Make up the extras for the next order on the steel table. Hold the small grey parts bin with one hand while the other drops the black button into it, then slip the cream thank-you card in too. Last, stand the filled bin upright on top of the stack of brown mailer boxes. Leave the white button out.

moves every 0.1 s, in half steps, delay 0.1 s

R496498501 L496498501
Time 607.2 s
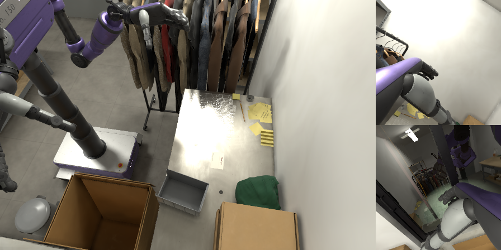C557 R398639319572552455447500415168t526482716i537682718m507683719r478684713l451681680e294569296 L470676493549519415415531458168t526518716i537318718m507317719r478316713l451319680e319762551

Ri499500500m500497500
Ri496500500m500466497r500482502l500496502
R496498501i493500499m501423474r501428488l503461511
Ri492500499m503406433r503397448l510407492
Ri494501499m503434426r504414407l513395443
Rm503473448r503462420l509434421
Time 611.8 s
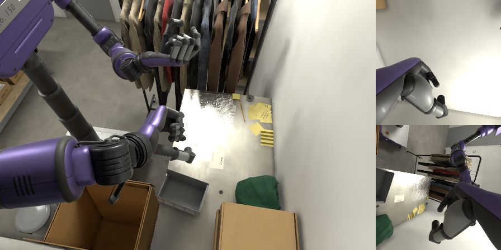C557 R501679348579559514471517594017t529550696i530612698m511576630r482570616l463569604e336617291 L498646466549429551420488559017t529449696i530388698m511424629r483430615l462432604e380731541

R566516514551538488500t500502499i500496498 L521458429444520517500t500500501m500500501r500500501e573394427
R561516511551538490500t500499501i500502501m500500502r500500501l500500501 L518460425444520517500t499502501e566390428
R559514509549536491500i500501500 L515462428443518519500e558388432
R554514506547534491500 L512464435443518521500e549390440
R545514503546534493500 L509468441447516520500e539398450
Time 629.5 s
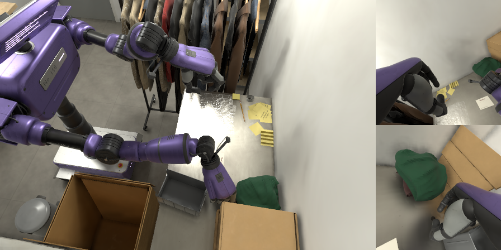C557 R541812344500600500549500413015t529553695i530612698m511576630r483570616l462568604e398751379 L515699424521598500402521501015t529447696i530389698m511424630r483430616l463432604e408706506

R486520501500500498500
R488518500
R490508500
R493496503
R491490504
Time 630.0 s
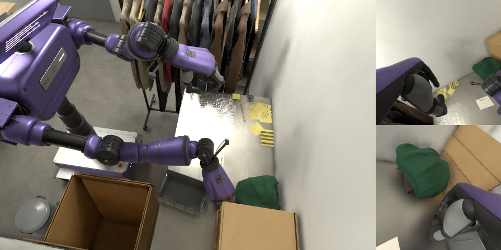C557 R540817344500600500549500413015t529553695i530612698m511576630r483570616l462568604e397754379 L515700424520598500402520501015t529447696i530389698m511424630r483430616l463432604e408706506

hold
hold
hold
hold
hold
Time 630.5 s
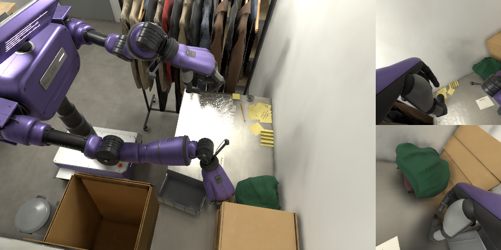C557 R540817344500600500549500413015t529553695i530612698m511576630r483570616l462568604e397755379 L515699424521598500402521501015t529447696i530389698m511424630r483430616l463432604e408706506

R493486505
hold
hold
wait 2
R492490502
R492494502
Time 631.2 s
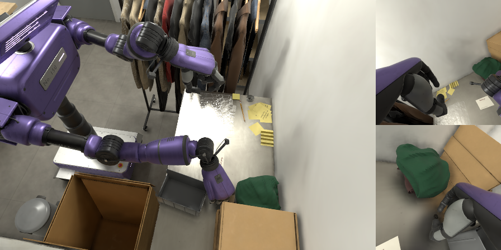C557 R540817344500600500549500413015t529553695i530612698m511576630r483570616l462568604e397755379 L515699424521598500402521501015t529447696i530389698m511424630r483430616l463432604e408706506

hold
R492496502
R490496502
R490496502
hold
hold
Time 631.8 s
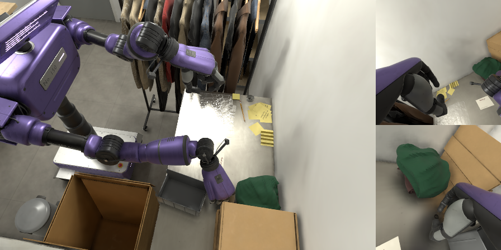C557 R540817344500600500549500413015t529553695i530611697m511576630r483570616l462568604e397754379 L515699424521598500402521501015t529447696i530389698m511424630r483430616l463432604e408706506

hold
R491494504
hold
hold
Ri499501502
hold
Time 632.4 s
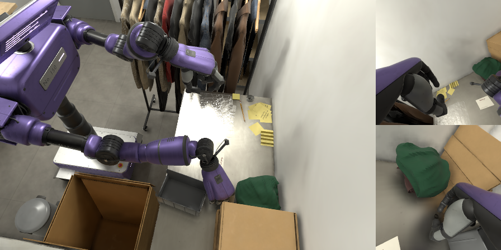C557 R540818344500600499549500413014t529553695i530610697m511576630r483570616l462568604e397755379 L515699424521598500402521501015t529447696i530389698m511424630r483430616l463432604e408706506

hold
R493490503
R493488503t500504500i499498502
Rt500505500i500497501
R495488505i500497501
Rt500503500i500496501
hold
Rt500502500i500496501
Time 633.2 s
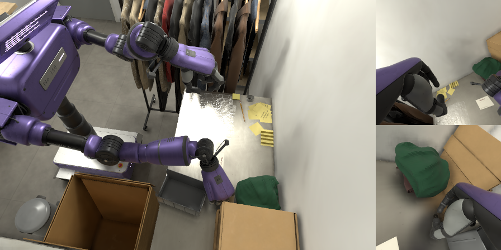C557 R540818343500600500549500413006t529558696i530606697m511576630r483570616l462568604e397755379 L515699424521598500402521501015t529447696i530389698m511424630r483430616l463432604e408706506

Rt500503500i500496501
Ri500496501
Rt500503500i500496501
Rt500503500i500496500
Rt500503500i500495500
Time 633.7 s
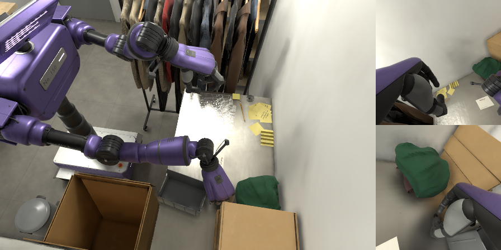C557 R540817343500600500549500413001t529561696i531601698m511576630r483570616l462568604e397754379 L515699424521598500402521501015t529447696i530389698m511424630r483430616l463432604e408706506

Rt500503500i501496500m499500500l501500500
Rt500499500i500501501
Rt501501499i501499499m499501499r499500498l501500499
Rt501503498i500497498m500500494r500500495l501500495
Rt501504499i500496499r500500495
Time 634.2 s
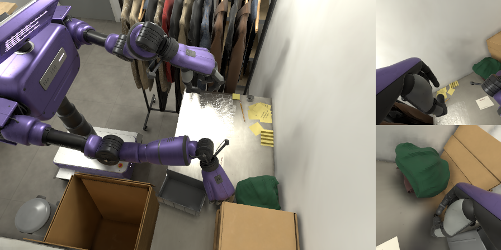C557 R540818344500600500549500413000t529563696i532599697m511576629r483570615l463568604e397754379 L515699424521598500402521501015t529447696i530389698m511424630r483430616l463432604e408706506

Rt500504499m500500494r500500495l501501496
Rm500500494r500500495l501501496
Rm500500495r500501495l501501496
Rm500500495r500501495l500501496
R493488505m500500495r499501495l500501496
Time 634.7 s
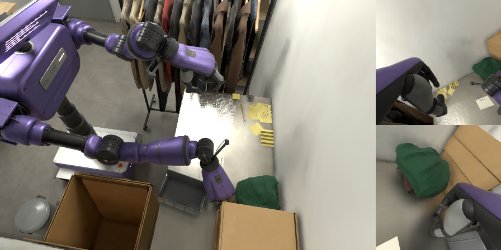C557 R540817344500600500549500413000t529563696i531599698m511576619r483570607l463570596e397754379 L515699424521598500402521501015t529447696i530389698m511424630r483430616l463432604e408706506

R493486505
R493478505m500501496r499502497l500501497
R493468505500498498500t500503499i500498499m500502499l500501499
R495454507500496498500t500502499m500501502r500503500l501500501
R498442513501494496500m500500504r500501502l501499503
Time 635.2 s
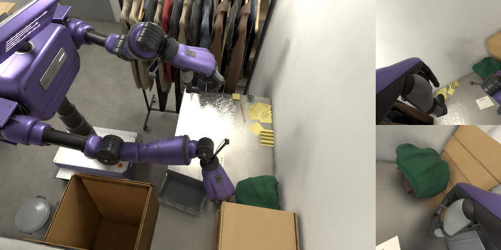C557 R539815344499600500550500413000t529563696i531599698m511578614r483572602l462572592e397754379 L515699424520598500402520501015t529447696i530389698m511424630r483430616l463432604e408706506

R503424526501490496500m500499504r500500503
R503416538499486496500
R505408558499482496500
R500412571500478498500t500503499i501497498l501500501
R488432578500478498500i501496498l501500500
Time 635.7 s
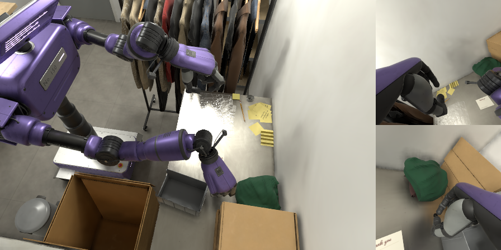C557 R540800353501600500559500420000t529563696i531599698m511576617r483572605l462570595e397756380 L515700424520598500402520501015t529447696i530389698m511424630r483430616l463432604e408706506

R472460577500480500500m500501499r500501498l501501499
R452492577502482502500t500504499m500501497r500501497l500501498
R441504576503482504500r499501497l500501497
R435508576503482506500m500501497r499501497
R435508574503482506500
